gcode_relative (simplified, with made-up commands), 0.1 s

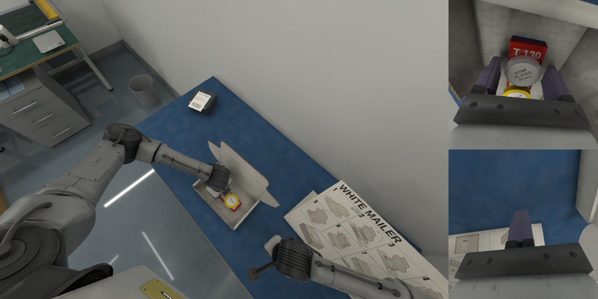R 245 -142 147, 0 0 -100, 41 91 0, 0. L 358 132 43, 1 0 -100, 97 -26 1, 68. Base. Camera 213 30 820, 37 21 -90, 48 -88 0

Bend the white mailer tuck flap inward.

T2 G91 G1 X0.4 Y1.3 Z15.0
